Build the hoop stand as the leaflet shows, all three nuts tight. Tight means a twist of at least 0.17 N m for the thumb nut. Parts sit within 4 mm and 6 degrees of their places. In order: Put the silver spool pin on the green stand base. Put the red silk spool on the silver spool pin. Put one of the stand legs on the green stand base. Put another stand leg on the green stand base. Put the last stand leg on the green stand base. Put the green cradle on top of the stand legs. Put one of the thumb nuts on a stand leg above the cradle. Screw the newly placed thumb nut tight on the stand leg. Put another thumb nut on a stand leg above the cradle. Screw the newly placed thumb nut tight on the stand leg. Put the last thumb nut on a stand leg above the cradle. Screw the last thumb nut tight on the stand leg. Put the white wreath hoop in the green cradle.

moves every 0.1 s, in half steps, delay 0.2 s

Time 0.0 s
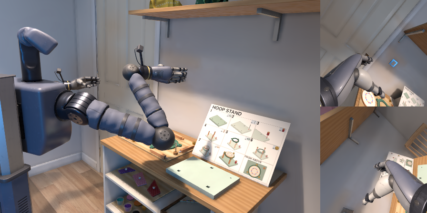C516 R518534535549500587587507451096t515488623i521606624m504606625r487607622l472604602e506593468 L401569619597507479477524406096t515512623i521394624m504394625r487393622l472396602e320635565

hold
R500494500 L500494500
R500482500e500482500 L500482500e500482500
R500466500e500466500 L500466500e499466498
R497452499e501454502 L499454498e501456502
R497448499e503448503 L497450499e502454506
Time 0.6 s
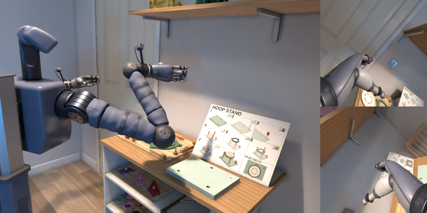C516 R518531536549500587587507451096t515488623i521606624m504606625r487607622l472604602e507591468 L401566620597507479477524406096t515512623i521394624m504394625r487393622l472396602e320634566

R500454500e502452499 L498452501e502456504
R500460500e499460498 L500460500e500458500
R500460500e500462500 L502460499e499460498
R500462500e498464501 L500462500e499460498
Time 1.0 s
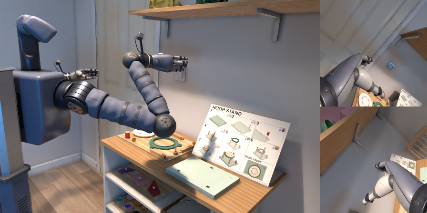C516 R518520535549500587587507451096t515488623i521606624m504606625r487607622l472604602e507581468 L401555619597507479477524406096t515512623i521394624m504394625r487393622l472396602e320624567

R500472500e495474498 L500472500e497466493
L500488500e497482493
R500498500
hold
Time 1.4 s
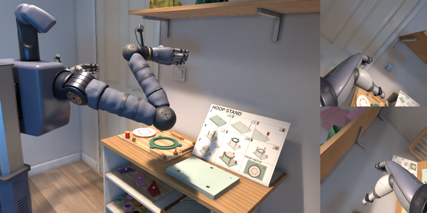C516 R518513535549500587587507451096t515488623i521606624m504606625r487607622l472604602e506573468 L401548619597508479477524406096t515512623i521394624m504394625r487393622l472396602e320614565

hold
hold
hold
B500500496
B500500490
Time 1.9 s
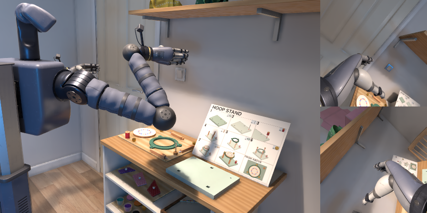C516 R518513535549500587587507451096t515488623i521606624m504606625r487607622l472604602e506573468 L401549619597507479477524406096t515512623i521394624m504394625r487393622l472396602e320615565

L500500500 B500500482
B500500474
R501500497 B500500467
L502500499 B500500461
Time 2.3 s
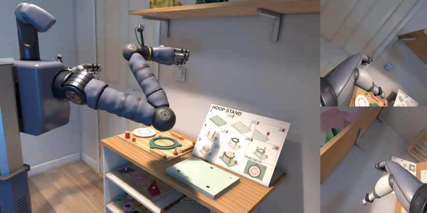C516 R519513531552500586585507448096t515488623i521606624m504606625r487607622l472604602e506573464 L405548619597507476475524406096t515512623i521394624m504394625r487393622l472396602e322615567

R499500498 L502500499 B500500455
B500500449
L501498497 B500500443
R501500497 B500500438
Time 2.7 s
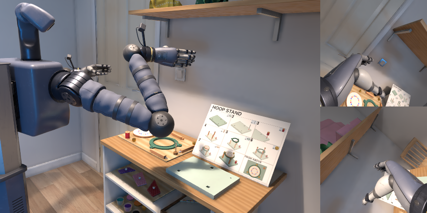C516 R525513510563500578578507437096t515488623i521606624m504606625r487607622l472604602e502573442 L424549612593507463462524411096t515512623i521394624m504394625r487393622l472396602e336615573

B500500433
B500500429
R499498498 B500500426
L500500500 B500500423
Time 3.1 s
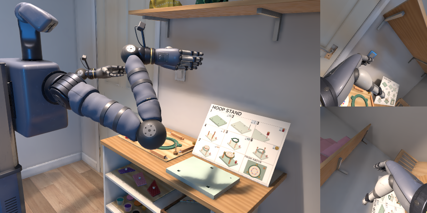C516 R528513479577500564564507423096t515488623i521606624m504606625r487607622l472604602e491573416 L449548599583507445445524420096t515512623i521394624m504394625r487393622l472396602e356615578

B500500421
B500500419
B500500418
B500500417
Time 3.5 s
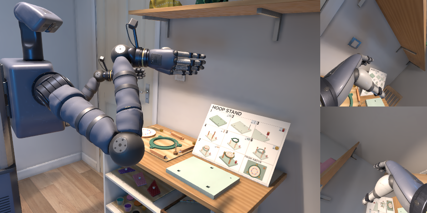C516 R524513446588500547547507412096t515488623i521606624m504606625r487607622l472604602e478573396 L472549580570507429430524433096t515512623i521394624m504394625r487393622l472396602e374615579

B500500417
B500500418
B500500420
R498500501 B500500422
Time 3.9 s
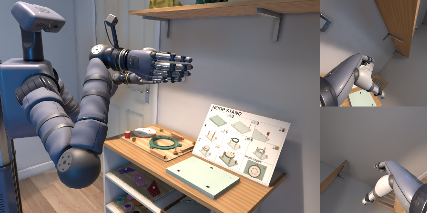C516 R508513404598500520520507402096t515488623i521606624m504606625r487607622l472604602e446573366 L496549547548507412414524455096t515512623i521394624m504394625r487393622l472396602e404615572

B500500425
B500500429
B500500433
B500500437
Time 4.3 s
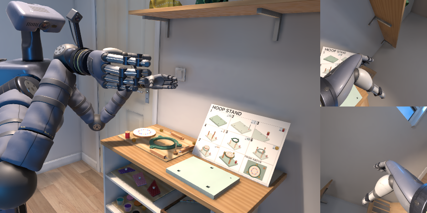C516 R489513376600500499499507400096t515488623i521606624m504606625r487607622l472604602e425573354 L507549519528507404406524474096t515512623i521394624m504394625r487393622l472396602e420615564

R501500502 B500500442
B500500448
B500500454
B500500461
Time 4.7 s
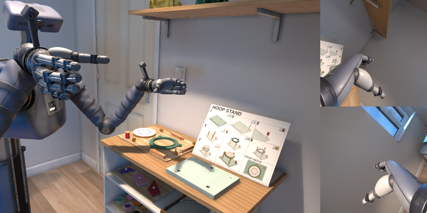C516 R467513355598500480480507402096t515488623i521606624m504606625r487607622l472604602e399573346 L512549491509507401403524493096t515512623i521394624m504394625r487393622l472396602e436615553

R501498502 B500500467
L500500504 B500500474
R501500502 B500500481
R501500502 B500500489
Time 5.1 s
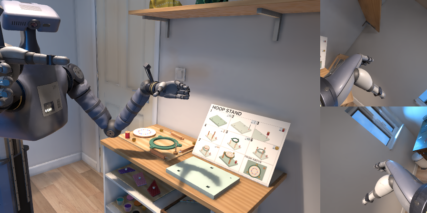C516 R451513344595500468468507406096t515488623i521606624m504606625r487607622l472604602e382573343 L512548473497507400403524505096t515512623i521394624m504394625r487393622l472396602e444615544

R503500503 L501500502
B507500506
B520500519
B535501533
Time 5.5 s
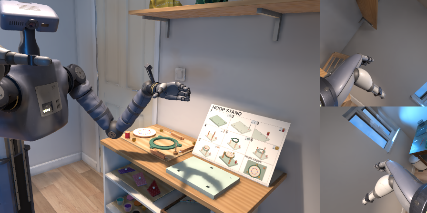C516 R445513341593500464464507407096t515488623i521606624m504606625r487607622l472604602e377573342 L512548468493507401403524509096t515512623i521394624m504394625r487393622l472396602e447615541

L514508503 B546502545
R518504501 B554503551
L506502504 B558503554
B558503553
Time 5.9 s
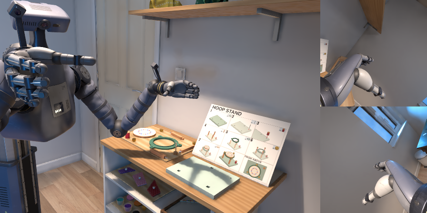C516 R470513345596500472473507404096t515488623i521606624m504606625r487607622l472604602e403573341 L525548479502508400403524500096t515512623i521394624m504394625r487393622l472396602e454615546

L496498502 B555503551
B549502545
B539501535
B526501524
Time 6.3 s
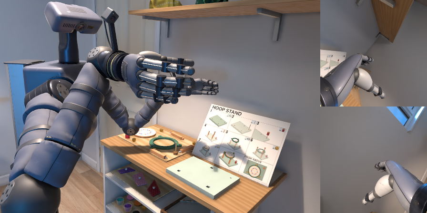C516 R518513361599500489489507401096t515488623i521606624m504606625r487607622l472604602e450573345 L549549501518508402404524484096t515512623i521394624m504394625r487393622l472396602e467615555

B512501512
R485494495 L489494494
hold
R495500498
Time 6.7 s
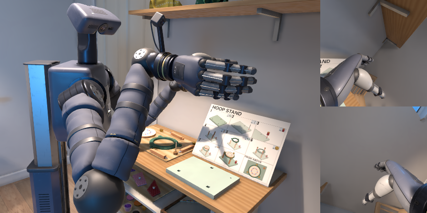C516 R540514371600500496496507400096t515488623i521606624m504606625r487607622l472604602e473573349 L560549513526507404406523477096t515512623i521394624m504394625r487393622l472396602e473615560

hold
hold
L501500502
hold
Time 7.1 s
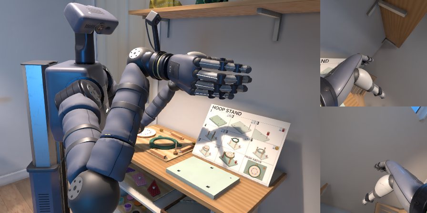C516 R538513370600500496496507400096t515488623i521606624m504606625r487607622l472604602e472573349 L559549512526508404406524477096t515512623i521394624m504394625r487393622l472396602e473615560

hold
hold
hold
Li499500500m500504500
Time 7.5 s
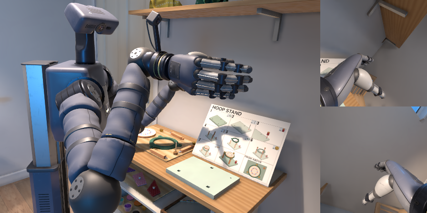C516 R537513370600500496496507400096t515488623i521606624m504606625r487607622l472604602e472573349 L558548512526507404406524477096t515512623i521394624m504394625r487393622l472396602e473615560

Li498500500m500524497r500516501l500505502
Li496500500m501550480r500543492l502529507
Li495500500m502554456r502562465l506558491
Lm502533457r503547448l507558463
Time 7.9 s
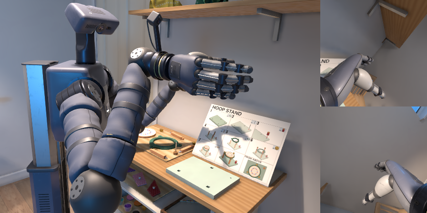C516 R538513370600500496496507400096t515488623i521606624m504606625r487607622l472604602e472573349 L558548512526507404406524477096t515512623i520394624m504402625r487397622l472397603e473615560

Lm501512474l505532455
Ll501507470
Lm500501495l500499487
Lt500498501i500502501r500499496
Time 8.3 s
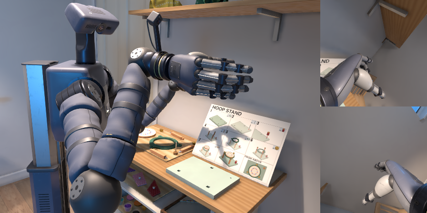C516 R538513370600500496496507400096t515488623i521606624m504606625r487607622l472604602e472573349 L559548512526507404406524477071t515512623i515396624m506455579r490460574l479462573e473615560

L495508504502496504500t500490501i500511501r500499496
L489520511504492509500t500488501i500512501
L478540520507486517500t500487501i500512500
L468558527509480522500i500510500
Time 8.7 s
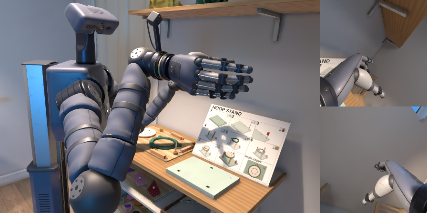C516 R538513370600500496496507400096t515488623i521606624m504606625r487607622l472604602e472573349 L558549512527508404406523476066t515510624i515401626m506456575r490460567l479461560e473615560

L459572532512474528500i500511500
L457580537513470531500t500497498i500511500
L458584539516466532500t500492499i500511499
L461586540515466531500t500490500i500512500
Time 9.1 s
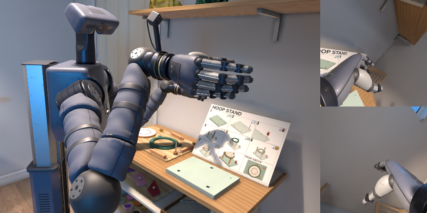C516 R538513370600500496496507400096t515488623i521606624m504606625r487607622l472604602e472573349 L552562518539520410408510463045t515496625i515416626m506456574r490460566l479461560e462619562

L467588540514464529500t500489500i500510500
L471590538513462527500t500489500i500504500
L472590538513462525500t500490500i500503500
L473592535512462523500t500490500
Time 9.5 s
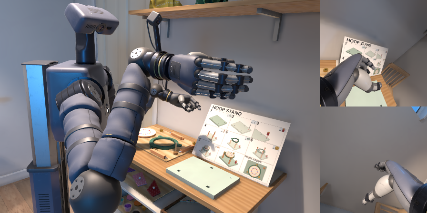C516 R538513370600500496496507400096t515488623i521606624m504606625r487607622l472604602e472573349 L544584529556542428423494437026t515485625i516431626m506456574r490460566l479461560e445625560

L469590535513462521500t500495499i500509498m500500499r500500499l500499499
L464588533514460518500t500499500i500501500m500501500r500501500e434510467
L455586532516458517500t500495499i500505499r499500500e430502484
L449582532515458515500t501484496i502513496m500500498r500500498l500500498e430498488
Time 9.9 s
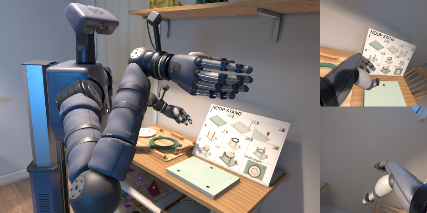C516 R538513370600500496496507400096t515488623i521606624m504606625r487607622l472604602e472573349 L538602537565555447443489419014t515475624i516435625m506456574r490460566l479461560e434628554

L448576531515460511500t500499500i500499500m500499500r500499500l500500501e435494490
L451572529515462509500i499493501r500500501e444494485
L466566523512470508500t499507502e459496485
L482558514509480505500i499496501e476496495
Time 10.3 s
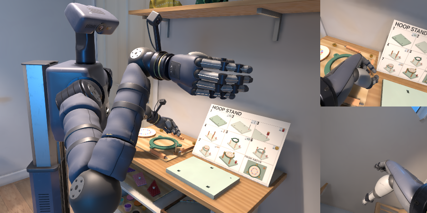C516 R538513370600500496496507400096t515488623i521606624m504606625r487607622l472604602e472573349 L528621545570567475472494404000t516465622i517444623m506456573r490460565l478461558e419628551

L494544507505490502500e489498500
L503530503m500501500
L504516500
hold
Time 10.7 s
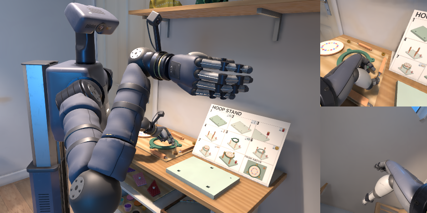C516 R538513370600500496496507400096t515488623i521606624m504606625r487607622l472604602e472573349 L523633549570571492488500401012t515473624i515434625m506456574r490460566l478461560e412627549

hold
L506510500t500498500i500502500
L511520500t500495500i500505500
L513524499
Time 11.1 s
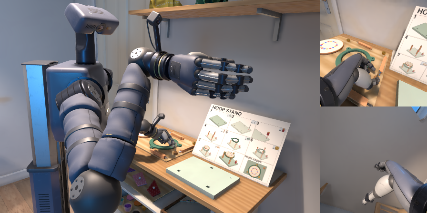C516 R538513370600500496496507400096t515488623i521606624m504606625r487607622l472604602e472573349 L523635549570571492488500401012t515473624i515434625m506457574r490460566l478461560e412627549

L513526499t500496500i500505500
L510520498t500496500i501505500
L506512500t500496500i501505500
L504506500t500496500i501505500
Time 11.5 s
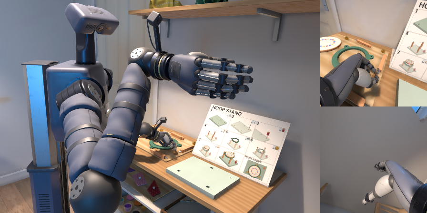C516 R538513370600500496496507400096t515488623i521606624m504606625r487607622l472604602e472573349 L526640549570571492488500401005t515468624i515439625m506457574r490460566l478461560e413627548

Lt500496500i500505500
Lt500496500i500505500
Lt500496500i501505500
Lt500496499i501505498r500500499l500500499
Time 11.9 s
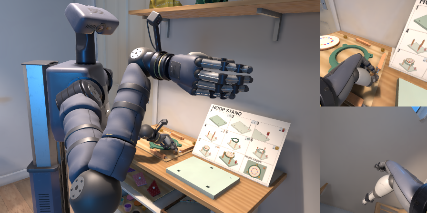C516 R538513370600500496496507400096t515488623i521606624m504606625r487607622l472604602e472573349 L527642549570571492488500401000t515463624i516445626m506457574r490460566l478461560e414628547

Lt500494498i501507498m500500497r500500497l500500497
Lt500495498i500505498l501500497
Lt500495498m500500497r500500497
Li501505498m500500497r500500497l501499498
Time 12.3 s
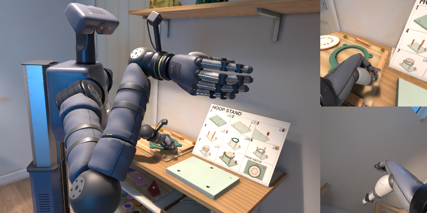C516 R538513370600500496496507400096t515488623i521606624m504606625r487607622l472604602e472573349 L527642549570571492488500401000t515461624i517448626m506457572r490460564l478461558e414628547

Lt501492497i501505498m500500497l500500498
L497496499t501489497i501506498m500500497r500500497l500500498
L497492499t501488496m500500497r500500497l500500498
L499486498t501487496i501507497m500500497l501499498
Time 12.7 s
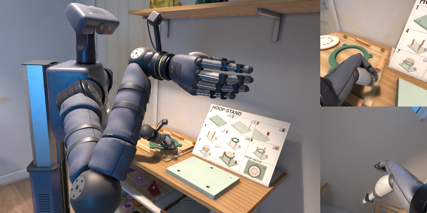C516 R538513370600500496496507400096t515488623i521606624m504606625r487607622l472604602e472573349 L527642549570571492488500401000t515462624i517450625m506457569r490460562l479460556e414628548

L501478497t501487496i501508497m500500497r500499497l501499498e507500506
L509476490500504500500t501486496i502511496l500499498
L519478479500512500500t501489497i501508497m500499498
L537482463500520500500i501508497r500499499l500499499
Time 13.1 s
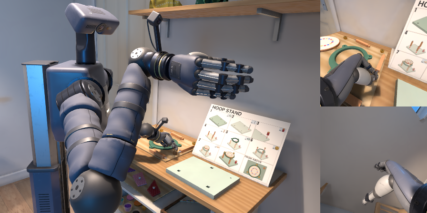C516 R538513370600500496496507400096t515488623i521606624m504606625r487607622l472604602e472573349 L528639548570571491488500401000t515461624i517451625m506457565r490459558l479459553e416628548

L554488449500528500500t502488496i502510496m500499499
L564494441500532500500t501495499i500501500m500500502r500499501l500500501e560504514
L570496434500534500500t501494499i500501500m500501505r500500504l501502503e567502515
L573498430498536501500t501494499m500501506r500501505l501502504
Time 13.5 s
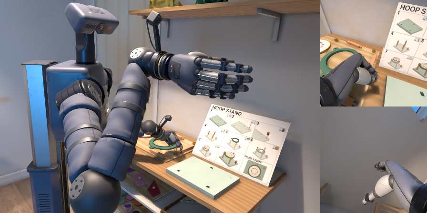C516 R538513370600500496496507400096t515488623i521606624m504606625r487607622l472604602e472573349 L535635541568571482474500403000t514461625i517451625m506455563r490459557l478458552e423629549

L575500430498538501500t501488497i501509497
L575500430498536501500t501490497i501508497m500500498r499499498l500499499
L577498431500536500500t501495498i501504498m500500498r499499498
L572496433500536500500t501496498i501503499m500500499r500500499l500500499e578482511
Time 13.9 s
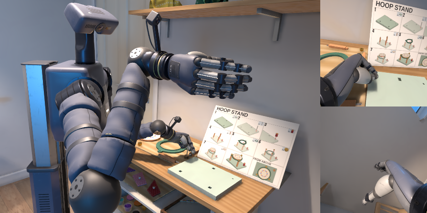C516 R537513370600500496496507400096t515488623i521606624m504606625r487607622l472604602e473573349 L549634526561571465450500413000t514459625i517449626m506456569r491459562l479460555e438628551

L571494436498536501500t501495498i501505498m500500501r500500501l500501501
L571494436498536501500r500500501
L572494433500536500500
L570496434499536498500t501496499i501505499e586460509
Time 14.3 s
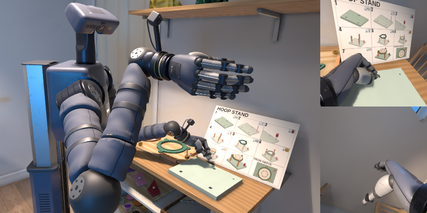C516 R538513370600500496496507400096t515488623i521606624m504606625r487607622l472604602e472573349 L565634510549571450428500430000t514459624i517448626m506456568r490459560l478460554e455625552

L567498437499532498500e587450516
L556504453500526500500t501496498
L540512466498520501500i501504498
L523516477498512501500
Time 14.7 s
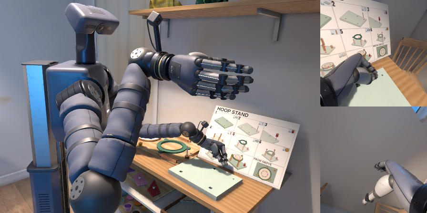C516 R538513370600500496496507400096t515488623i521606624m504606625r487607622l472604602e472573349 L580633495534571438413500451000t514459624i517448626m506456568r490459561l478460555e474616553

L509516490500506500500
L501512497t501497499i500499500m500500501r500500501l501500501
Li500499500m500500502r500500502
Lm500500502l501500502
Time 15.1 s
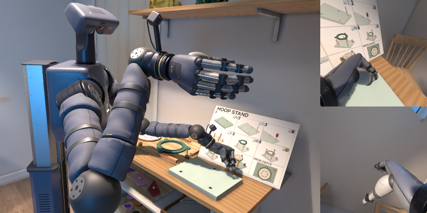C516 R538513370600500496496507400096t515488623i521606624m504606625r487607622l472604602e472573349 L586636489527571435408499461000t514461624i518451625m506456568r490459561l478460555e480612552

Lm500500502
Lr500501501
hold
L500500500
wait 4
